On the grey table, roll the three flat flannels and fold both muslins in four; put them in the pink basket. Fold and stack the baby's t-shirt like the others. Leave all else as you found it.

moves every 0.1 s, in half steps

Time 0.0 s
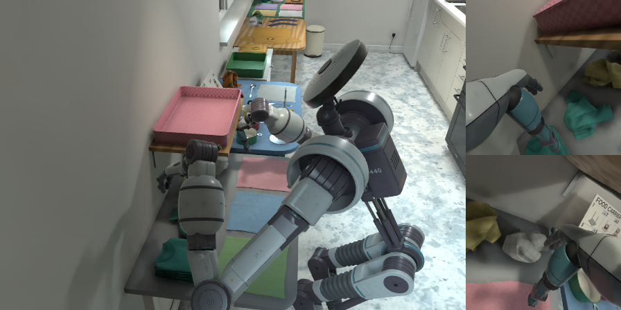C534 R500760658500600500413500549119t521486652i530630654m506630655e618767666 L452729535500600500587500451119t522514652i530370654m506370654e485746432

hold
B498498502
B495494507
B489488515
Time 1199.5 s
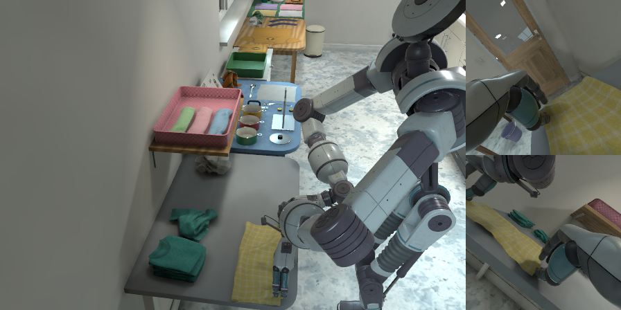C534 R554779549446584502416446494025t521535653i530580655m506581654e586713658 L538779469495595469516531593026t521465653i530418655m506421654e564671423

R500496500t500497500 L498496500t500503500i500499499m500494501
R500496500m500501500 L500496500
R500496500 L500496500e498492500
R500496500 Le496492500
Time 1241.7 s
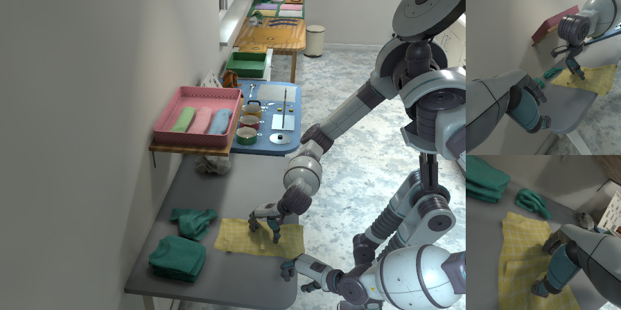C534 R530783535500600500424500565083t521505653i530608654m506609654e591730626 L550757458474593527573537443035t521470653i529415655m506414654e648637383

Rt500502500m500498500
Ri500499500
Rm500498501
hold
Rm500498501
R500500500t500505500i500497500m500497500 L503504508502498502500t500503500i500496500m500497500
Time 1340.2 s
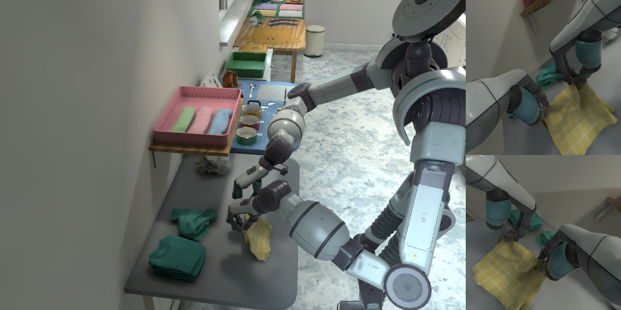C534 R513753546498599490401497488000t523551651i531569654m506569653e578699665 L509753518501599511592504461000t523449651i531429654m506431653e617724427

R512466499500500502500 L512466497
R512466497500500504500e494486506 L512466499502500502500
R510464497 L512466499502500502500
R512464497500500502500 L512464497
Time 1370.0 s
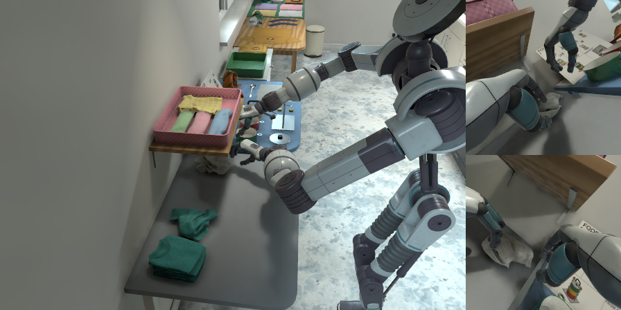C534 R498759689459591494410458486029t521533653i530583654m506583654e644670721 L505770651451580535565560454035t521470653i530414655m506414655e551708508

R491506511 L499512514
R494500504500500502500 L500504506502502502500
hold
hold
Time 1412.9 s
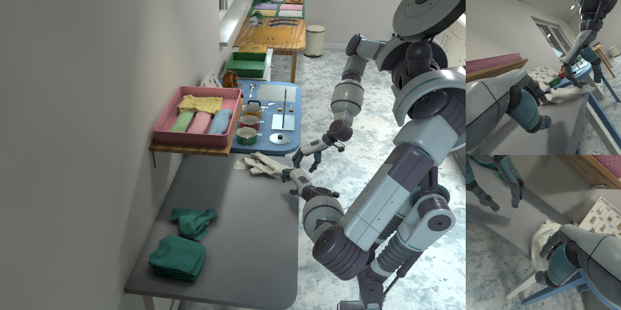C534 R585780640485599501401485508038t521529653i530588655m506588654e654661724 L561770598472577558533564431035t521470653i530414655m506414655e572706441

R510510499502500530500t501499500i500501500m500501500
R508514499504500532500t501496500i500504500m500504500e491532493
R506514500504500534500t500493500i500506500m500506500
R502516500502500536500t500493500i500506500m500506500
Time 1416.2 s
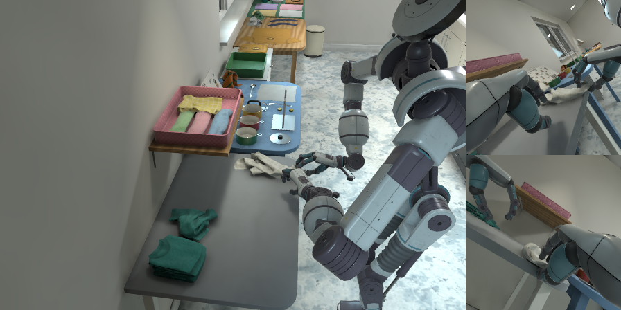C534 R582784642422562507438421505021t521537653i530578655m506580654e648688714 L561770598472577558533564431035t521470653i530414655m506414655e572706441

R506504500t500505500i500495500m500495500e494500498
R506506500t500504500i500495500m500495500
R504504500t500504500i500495500m500495500
R504504500t500504500i500495500m500495500
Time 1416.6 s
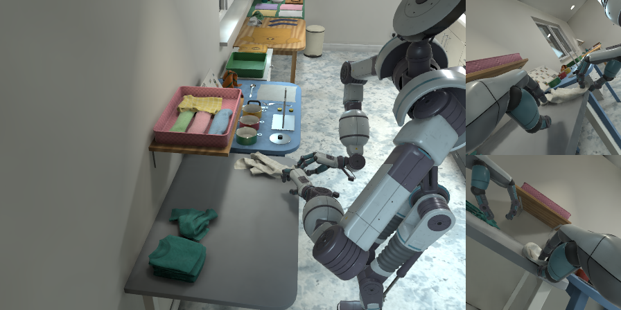C534 R583784642422562507438421505009t521543653i530571655m506573654e648689714 L561770598472577558533564431035t521470653i530414655m506414655e572706441

R502502500t500505500i500495500m500495500
Rt500505500i500494500m500495500
Rt500505500i500494500m500495500
Rt500505500i500493499m500495500
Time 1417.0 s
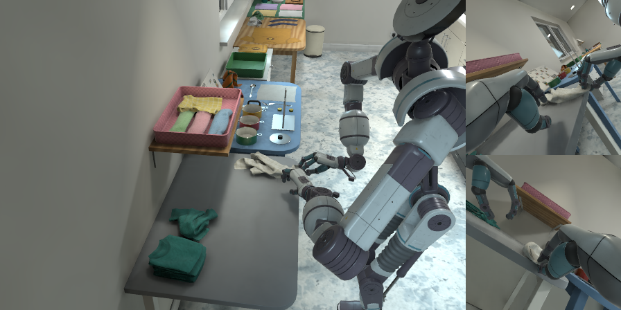C534 R583785642422562507439421505000t521547654i530567656m506567655e648689714 L561770598472577558533564431035t521470653i530414655m506414655e572706441

Rt500507499m500495500
Rt500505499m500497500
Rt502519494i499486495m500496498
Rt503530488i498478491m501492495
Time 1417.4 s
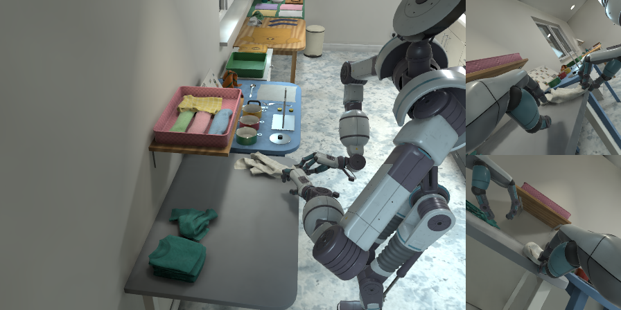C534 R583785642422562507439421505000t521546655i531565656m506563655e648689714 L561770598472577558533564431035t521470653i530414655m506414655e572706441

Rt504537484i498474488m501490494
hold
Ri496475489m501492496
hold
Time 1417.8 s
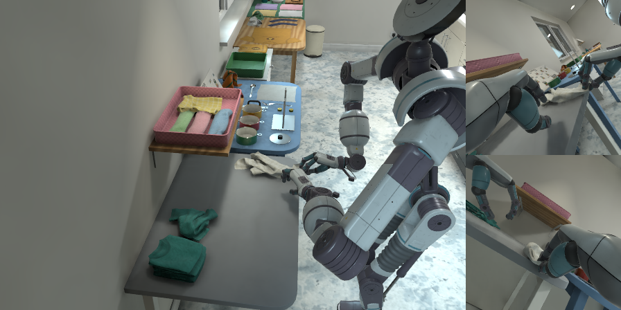C534 R583785642422562507439421505000t520549654i530565656m506561653e648689714 L561770598472577558533564431035t521470653i530414655m506414655e572706441

hold
hold
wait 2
Le520516493
Le539530487
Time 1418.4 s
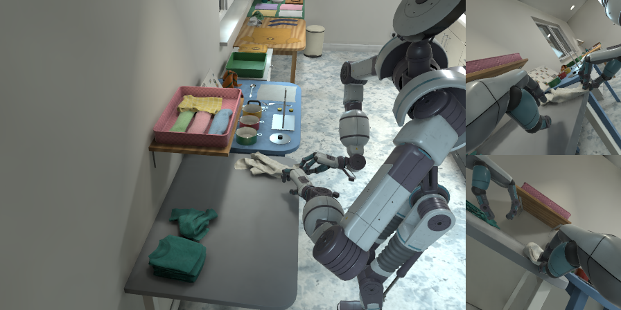C534 R583785642422562507438421505000t521548654i530564655m506561653e648689714 L561770598472577558533564431035t521470653i530414655m506414655e573707441

Le551536484
R500500500 Le551534486
Le551534488
L500502500e551534490
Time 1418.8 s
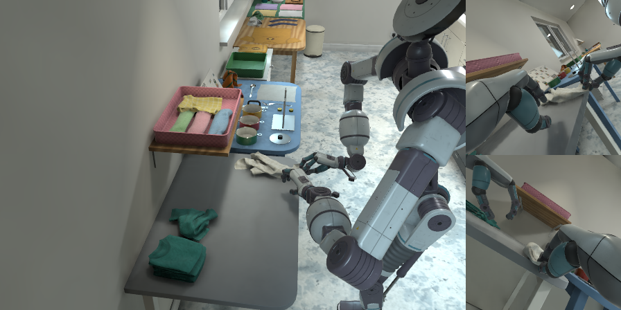C534 R583785642422562507438421505000t521548654i530564655m506561653e648689714 L561770598472577557533564431035t521470653i530414655m506414655e583714438

Le550532493
Le550530495
Le548530497
Le546528497
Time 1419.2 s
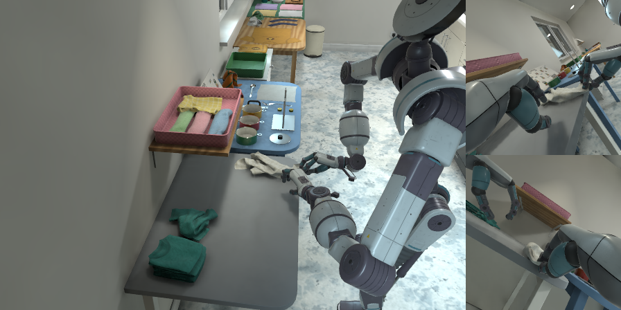C534 R583785642422562507439421505000t521548654i530564655m506561653e648689714 L561770598472577558533564431035t521470653i530414655m506414655e593720437

L502502500e546526499
Le544524501
Le542524501
Le540524503
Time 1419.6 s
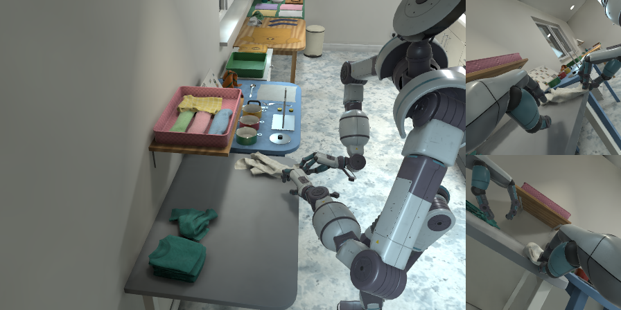C534 R583785642422562507438421505000t521548654i530564655m506561653e648689714 L562771598472577558533564431035t521470653i530414655m506414655e601725437

Le538522503
Le536518504
Le534518504
R494490498500500496500 L499496486506494496500t501498500i500501500m500501500
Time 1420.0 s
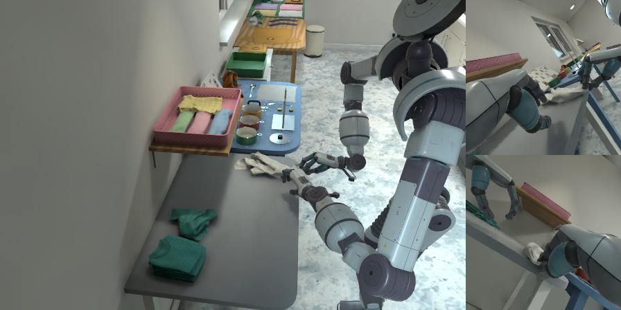C534 R583785642422562507439421505000t521548654i530564655m506561653e648689714 L561770598472577558533564431035t521470653i530414655m506414655e608728437

R484474497499500490500 L499490462513488487500t501495499i500503499m500502499
R474458496499498486500 L498484442521482483500t500499500i500501500m500501500
R474454494499498484500 L499482434523480480500
R474454494499498482500 L499484434523480480500
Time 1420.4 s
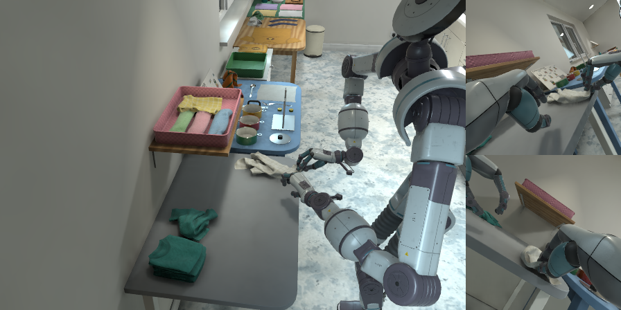C534 R579778641427568506432427505000t521548654i530564655m506561653e649681717 L561767589474572564547567443032t521467653i530415654m506415655e627731433

R474454496497498482500 L498482436523480482500
R470454494497498484500e505450518 L498484438525478482500
R469454492499498484500 L500486440525478480500
R467454488499498484500 L498486442521480483500
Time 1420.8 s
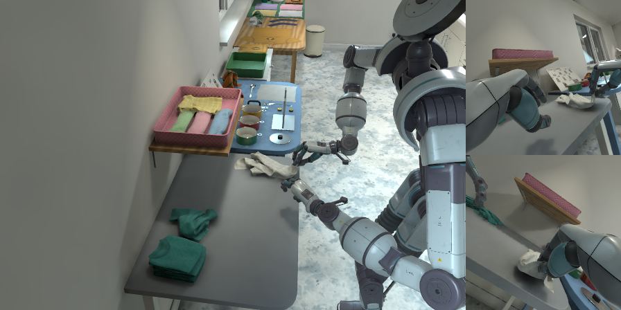C534 R573769640436577505423436505000t521548654i530564655m506561653e651671721 L561763576474565572563567462032t521468653i530415655m506415655e652732432

R467456488497498482500 L498488444515484487500
R465454484495498482500 L496488448513488489500
R465454484497498482500 L497490452511490491500
R463454483497498484500 L497490452511488491500
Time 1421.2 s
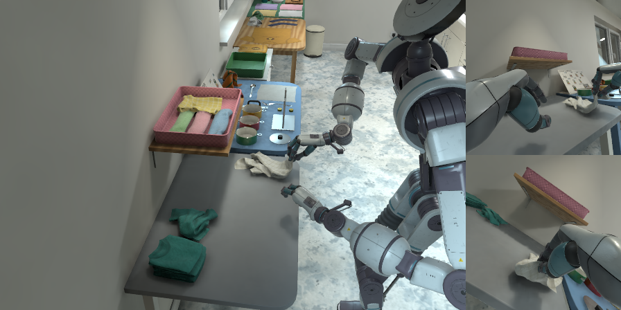C534 R567761637446584502416446505000t521549654i530564655m506561653e652664723 L560760565473560576572565474032t521468653i530415655m506415655e665730431

R461454483497498484500 L499490454511488489500
R463454481497498484500 L497488454511490489500
R463454481497498482500 L497488454511490491500
R461456481495498482500e476476502 L497490454511490491500
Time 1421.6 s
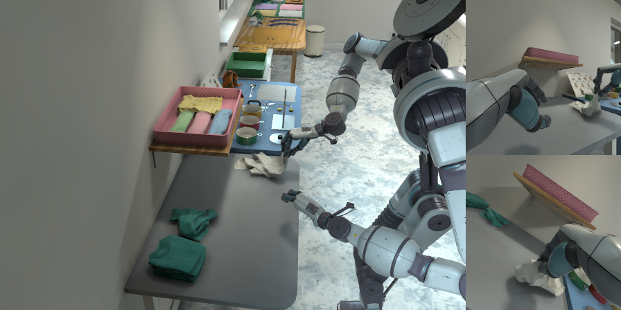C534 R560752633457590500410457505000t521549654i530564655m506561653e651660724 L559758556472555578578561485032t521468653i530415655m506415655e675727431

R461456481497498482500 L497490456511488491500
R463454481497496484500 L497490454511488491500
R463454481497498484500 L497488454511490491500
R463454481497498482500 L497490454511490489500
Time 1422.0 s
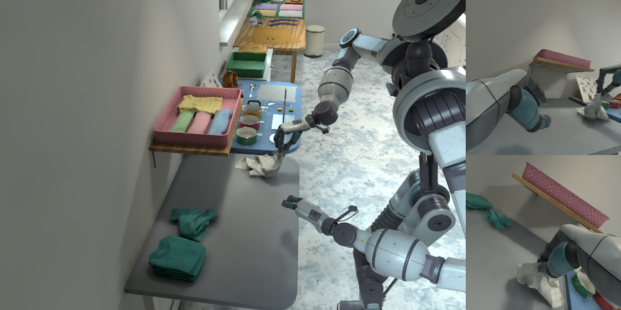C534 R552743629467594497406468505000t521549654i530564655m506561654e645655724 L559755546470551581583556496032t521468653i530415655m506415655e683725431

R462456479497498482500 L497490456511490489500
R462454479497498482500 L497490456511490489500
R464456476497498482500e453476493 L495490458511490491500
R470454472497498486500e451476493 L495492460511490491500
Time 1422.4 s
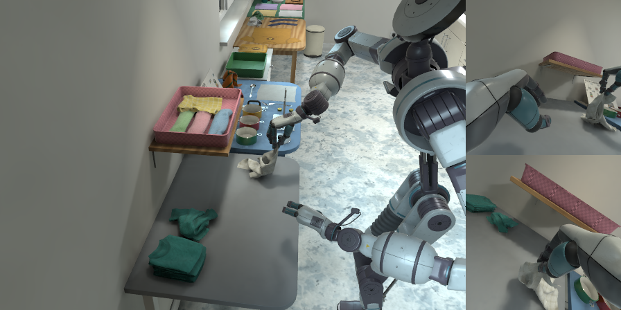C534 R546734624480598495402480504000t521549654i530564655m506561654e637651723 L558753537468547582587550506032t521468653i530415655m506415655e689721430

R476454468497498492500e453480491 L496492464509490491500
R480456465498498494500 L496494466509492491500
R481450461 L492488468510492493500
R483454459500500496500 L492492470510492493500
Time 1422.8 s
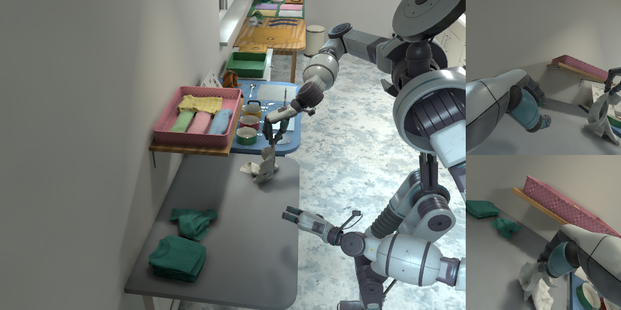C534 R541725617484598493401484503000t521549654i530564655m506561654e628648721 L557751530466543584589544514032t521468653i530415655m506415655e692719429

R485454459500500496500 L492492470508492493500
R483454459500498496500 L492494472508492493500
R485454457500498496500 L492492470508492493500
R485454457500498496500e446476480 L494494470508492493500
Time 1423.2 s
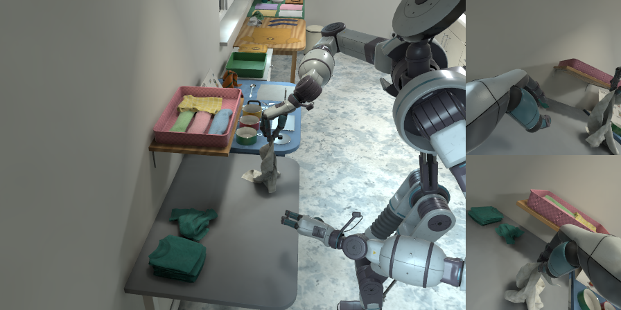C534 R538715609487599492401487502000t521549654i530564655m506561654e617646718 L555749524463540584590538521032t521468653i530415655m506415655e695718429

R485452459498500496500e448472478 L494492470510492493500
R485452457498500496500 L492494470510492493500
R485456457500498494500 L492494472507492491500
R485454457500498496500 L492492472507492491500
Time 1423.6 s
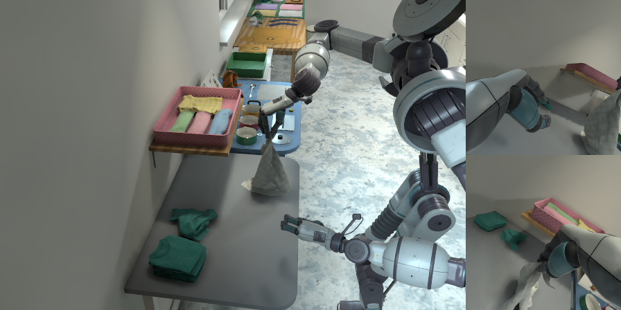C534 R535706600490599491401490501000t521549654i530564655m506561654e607641713 L553748518461536584590532528032t521468653i530415655m506415655e697716429

R483452459500498496500 L492492472510492493500
R485454459498498496500 L494494470510492493500
R485452459498500496500e454468471 L492492470508492493500
R485454457498500496500 L494492474508494493500
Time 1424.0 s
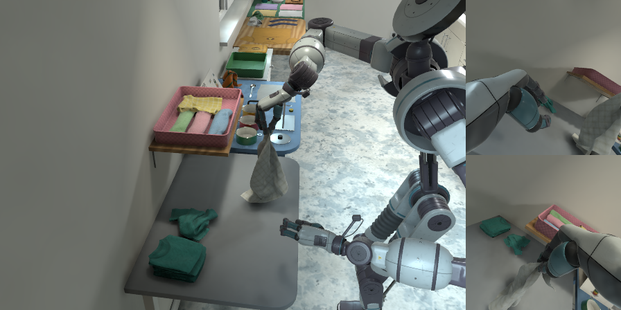C534 R532697592493599490400493501000t521549654i530564655m506561654e598636708 L552746513458533585590525535032t521468653i530415655m506415655e699715429

R485454457500498496500 L492494476508492493500
R487458457 L493496478508492493500
R487456457500500500500 L493496482508494493500
R489458457500500504500 L495496486506496494500
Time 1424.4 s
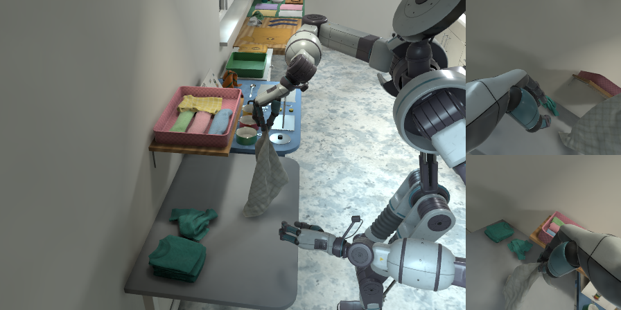C534 R530688583494599490400494500000t521549654i530564655m506561654e588631701 L550745508456531584590519540032t521468653i530415655m506415655e700714429

R487458455e459472465 L495496488506494496500
R489458455500500504500e461470465 L495496488506494496500
R489458455498500504500e463472462 L495496490506494496500
R489460455498500506500e463476462 L495498492506496496500
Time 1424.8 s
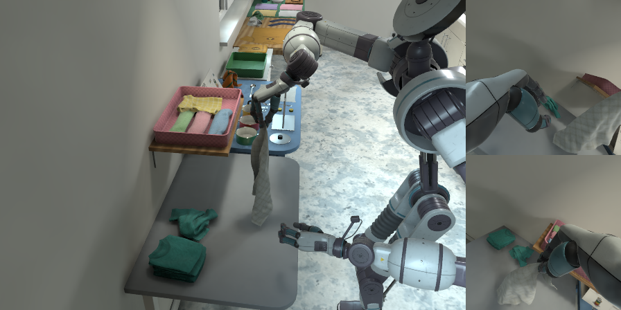C534 R527679574491599490400491500000t521549654i530564655m506561654e580625694 L549744506454529584589514544032t521468653i530415655m506415655e701714429

R489462457 L495498492506496496500
R489460455500500504500 L493496492506494494500
R487458455500500504500 L493496492506494494500
R489460455500500504500 L495498492506494496500
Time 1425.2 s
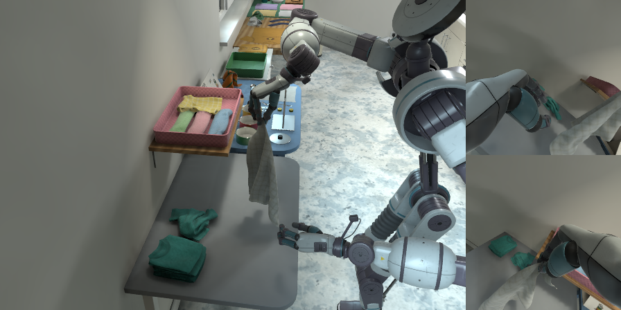C534 R525671564488599490401488500000t521549654i530564655m506561654e573621686 L548743504452527583588509548032t521468653i530415655m506415655e701714430

R489458455500500506500e471470458 L495498490506496496500
R489460455e473468458 L495498490506496496500
R489460455500500504500e475470458 L495498490506494496500
R487462457498500504500e477472457 L495500492506494494500
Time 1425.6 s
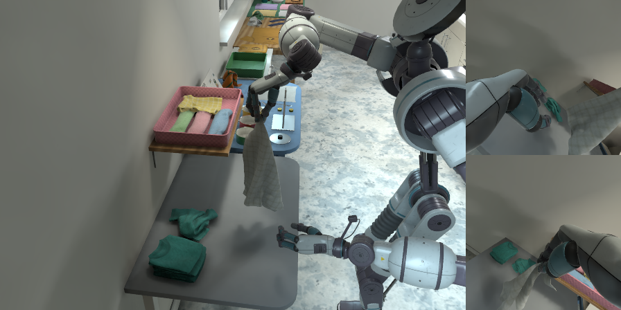C534 R522663555486598490401485500000t521549654i530564655m506561654e567615677 L547743502450525583586504551032t521468653i530415655m506415655e702715431

R489458457498500506500e477474457 L496496494506494494500
R492468466 L496496494
R497482482
hold
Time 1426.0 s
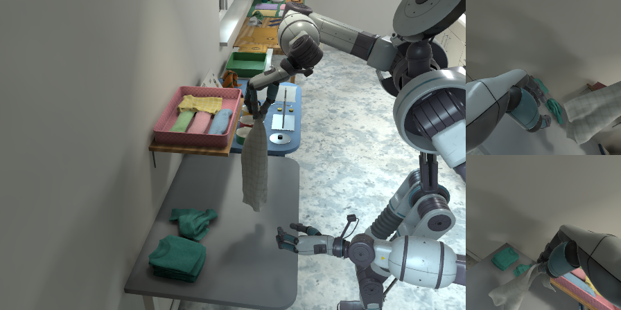C534 R520656548483598489401483500000t521549654i530564655m506561654e564611671 L546742501449524582585500553032t521468653i530415655m506415655e702715432

hold
R500500502
hold
hold
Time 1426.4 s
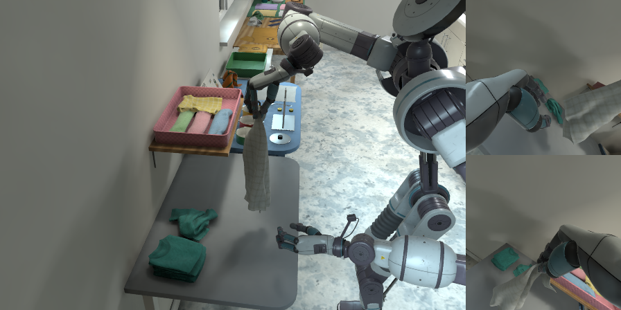C534 R520656549483598489401483500000t521549654i530564655m506561654e564611671 L546742501449525582585500553032t521468653i530415655m506415655e702715432

hold
hold
hold
hold
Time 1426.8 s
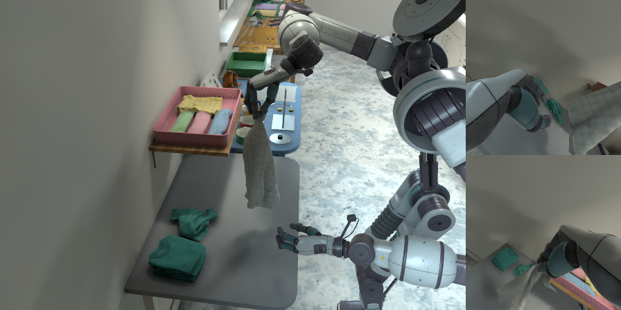C534 R520656548483598489401483500000t521549654i530564655m506561654e564611671 L546742501449525582585500553032t521468653i530415655m506415655e702715432

hold
hold
hold
hold
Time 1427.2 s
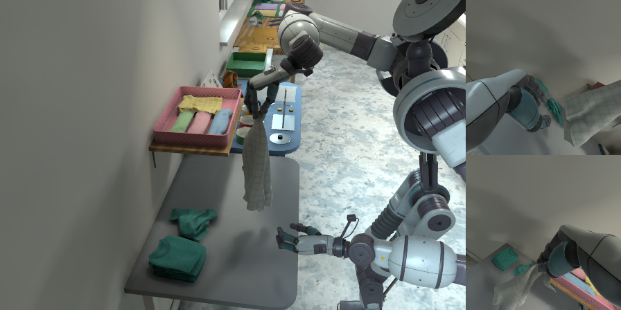C534 R520656548483598489401483500000t521549654i530564655m506561654e564611671 L546742501449525582585500553032t521468653i530415655m506415655e702715432

hold
hold
hold
hold
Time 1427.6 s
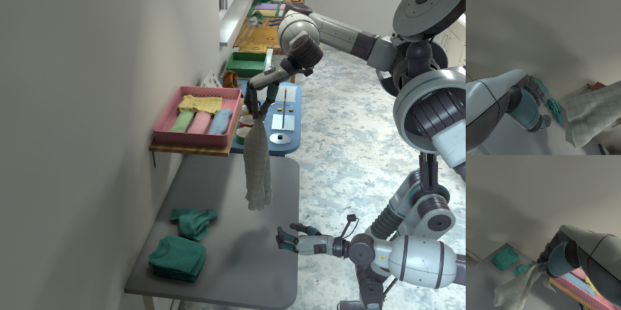C534 R520656549483598489401483500000t521549654i530564655m506561654e564611671 L546742501449525582585500553032t521468653i530415655m506415655e702715432

hold
hold
hold
hold
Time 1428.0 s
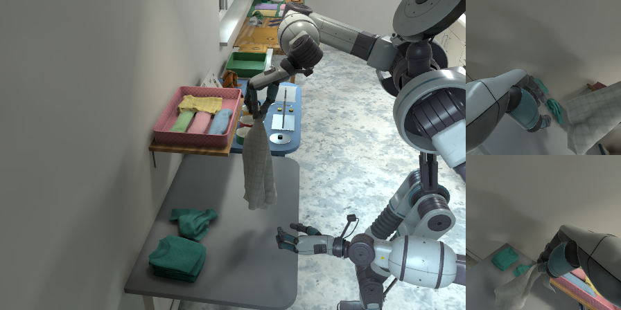C534 R520656549483598489401483500000t521549654i530564655m506561654e564611671 L546742501449525582585500553032t521468653i530415655m506415655e702715432

hold
hold
hold
hold
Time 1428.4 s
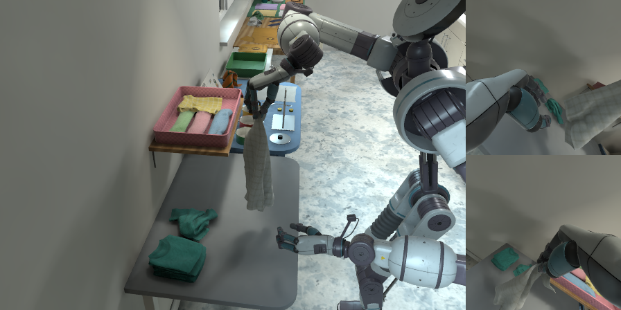C534 R520656549483598489401483500000t521549654i530564655m506561654e564611671 L546742501449525582585500553032t521468653i530415655m506415655e702715432

hold
hold
hold
hold
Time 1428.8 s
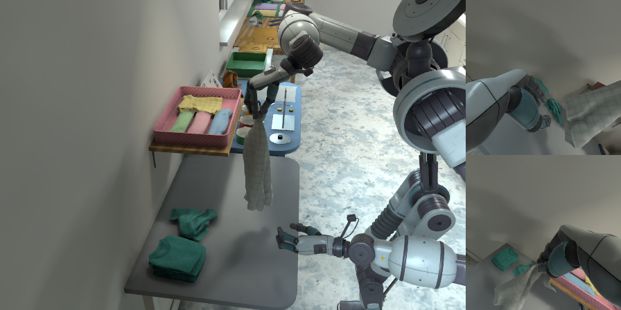C534 R520656549483598489401483500000t521549654i530564655m506561654e564611671 L546742501449525582585500553032t521468653i530415655m506415655e702715432

hold
hold
hold
hold
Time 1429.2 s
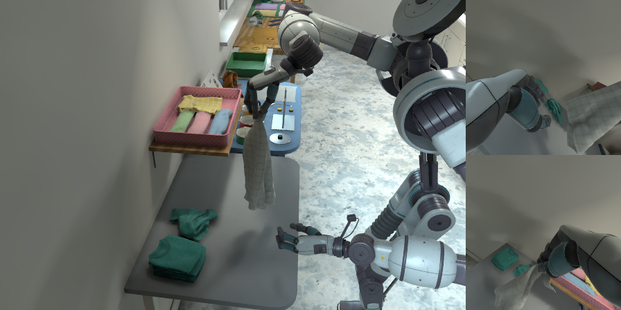C534 R520656549483598489401483500000t521549654i530564655m506561654e564611671 L546742501449525582585500553032t521468653i530415655m506415655e702715432

hold
hold
hold
hold
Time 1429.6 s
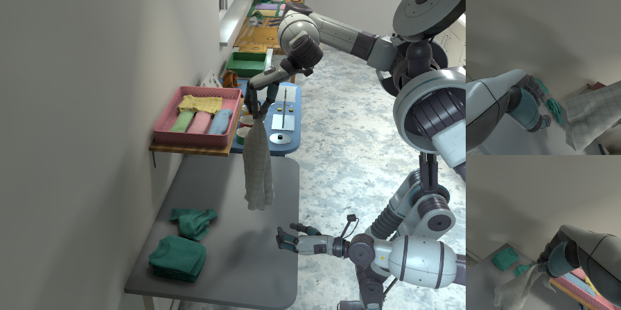C534 R520656549483598489401483500000t521549654i530564655m506561654e564611671 L546742501449525582585500553032t521468653i530415655m506415655e702715432

hold
hold
hold
hold
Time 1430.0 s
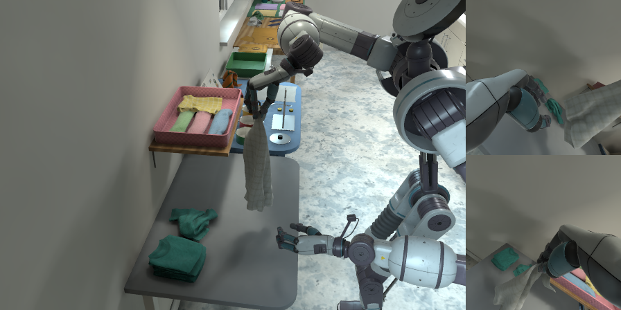C534 R520656549483598489401483500000t521549654i530564655m506561654e564611671 L546742501449525582585500553032t521468653i530415655m506415655e702715432

R498498494500508500500 L500504500504496500500t500501500
R495496486500514500500 L500508498508494501500
R493494482500518500500 L500510498510492501500
R495494482500520498500 L498510498510492501500
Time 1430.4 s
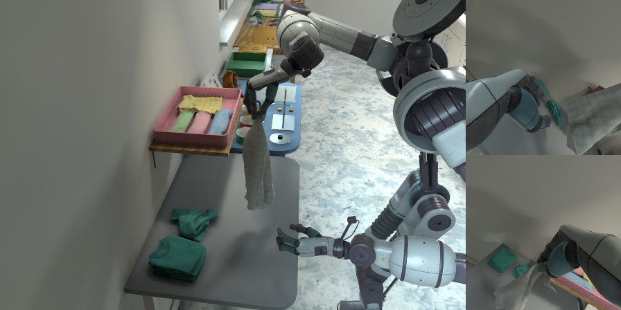C534 R519655546482598490402483510000t521549654i530564655m506561654e561610666 L546744501445520581582498557033t521469653i530415655m506415655e704718437

R495494482500520498500 L498510498508492499500
R493494484500520498500 L500508498508494499500
R493494484500518500500 L500508500508494501500
R493496484500518500500e485482459 L498510500510492501500
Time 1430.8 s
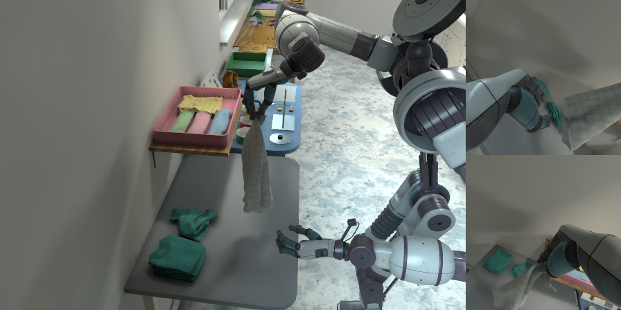C534 R518654543482598492404484523000t521549654i530564655m506561654e558608658 L545745501441515579580495560033t521469653i530415655m506415655e707721444

R495496484500518500500 L498510500510492501500
R495494484500520498500 L500508498510492501500
R495492484500520498500e489480457 L500508498508492501500
R495494482500518498500e495466458 L500510498508492499500
